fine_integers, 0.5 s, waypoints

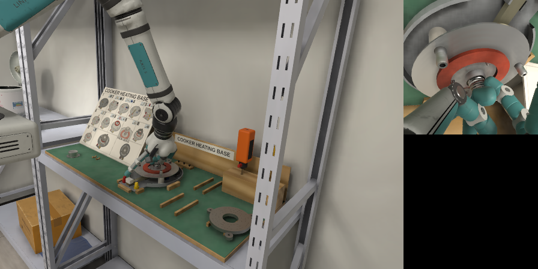R 562 -49 69, 22 37 -90, 45 79 43, 38, tips 0 29 96, 112 -37 129, 17 19 147, -17 20 147, 17 6 113. Base. Camera -56 -703 451, 77 58 -28, 62 -78 6
56231,-4911,6948,7612,28527,6361,3794,0,2917,9637,11209,-3651,12926,1665,1895,14685,-1717,2020,14726,1680,581,11326,0,0,0

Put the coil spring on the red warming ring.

56210,-4886,6598,7609,28528,6362,2294,0,2763,10015,11117,-3627,12972,817,1725,14435,-845,1802,14465,1962,672,10812,-3,1,0
